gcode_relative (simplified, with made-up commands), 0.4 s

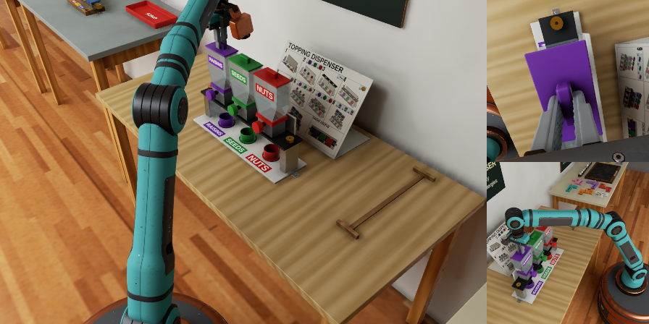R 674 556 343, 2 2 -100, 100 7 2, 13. Base. Camera -52 -683 1000, 41 65 -64, 83 -56 -4

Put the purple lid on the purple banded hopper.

G91 G1 X0.2 Y0.1 Z0.1 A0.0 B0.0 C0.0 S23.1
